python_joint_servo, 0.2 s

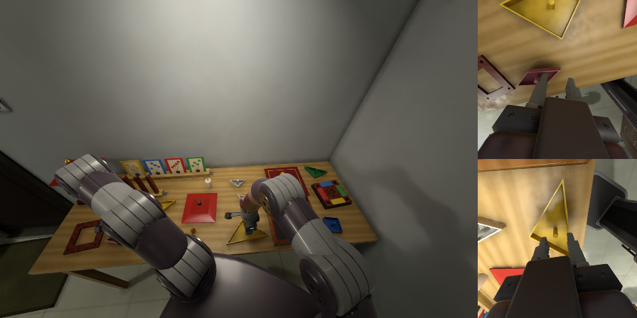R joints -48 50 23 86 0 22 103, 333 119 89, -1 -1 -100, -82 -58 1, 38. L joints 80 45 22 84 0 30 -82, 134 620 134, 0 -1 -100, -3 -100 1, 38. Torso joints 772. Base. Camera 16 35 890, 65 27 -71, 38 -92 0
right.servo_j([-0.844, 0.864, 0.403, 1.508, -0.001, 0.376, 1.799])
right.gripper.move(0.038)
left.servo_j([1.402, 0.789, 0.379, 1.458, 0.000, 0.518, -1.431])
left.gripper.move(0.038)
torso.move(0.772)
base.move(0.000, 0.000, 0.000)

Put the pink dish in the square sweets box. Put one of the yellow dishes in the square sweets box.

right.servo_j([-0.847, 0.870, 0.404, 1.503, 0.008, 0.368, 1.795])
left.servo_j([1.482, 0.920, 0.337, 1.317, -0.011, 0.562, -1.505])
